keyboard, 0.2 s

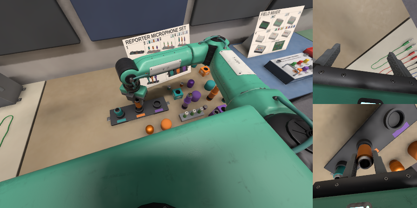R -97 469 288, 2 100 1, 95 -2 -30, 34. L -554 270 171, 0 100 -1, -58 -1 -82, 110. Base. Camera 567, 0 86 50, 100 0 0

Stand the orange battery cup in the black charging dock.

R> a2 f1 s4 x10
